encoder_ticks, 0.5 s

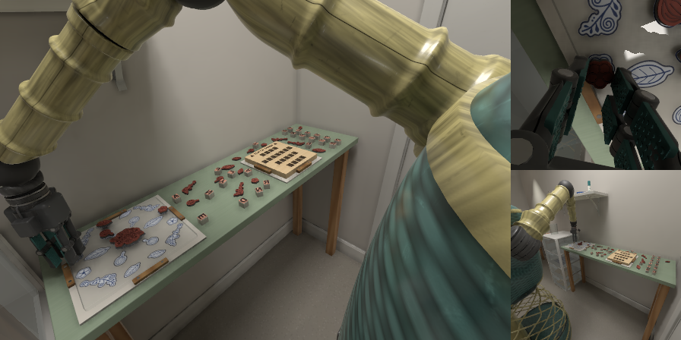R joints 127 -15 36 77 -21 -53 85, 752 239 50, -4 3 -100, -62 -79 0, 26. Torso joints 504. Base. Camera 158 164 453, 64 -58 -51, -70 -71 -8
3489,1874,2453,2930,1803,1442,3019,26,504,0,0,2048

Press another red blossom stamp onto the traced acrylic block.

3471,1877,2457,2930,1781,1454,3037,0,503,0,0,2048
